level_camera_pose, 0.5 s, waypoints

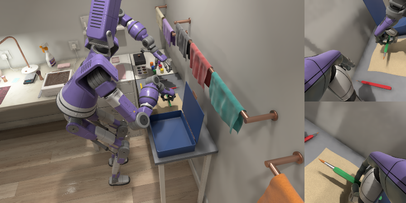R 53 984 1136, 0 100 1, 99 0 15, 2, tips 17 34 106, 18 58 107, 6 44 64, -10 42 57. L 18 875 1374, 7 100 -5, -81 9 57, 96, tips 15 12 123, 21 -106 124, 4 -106 125, -13 -107 122. Base. Camera 1757, -4 65 76, 100 6 0
R513746534500600501599500515002t500500500i500500500m500500500r500500500 L505719593507600495419509557096t500500500i500500500m500500500r500500500 B500500500

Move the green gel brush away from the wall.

R498752532499600500599501515000t501503499i500496498
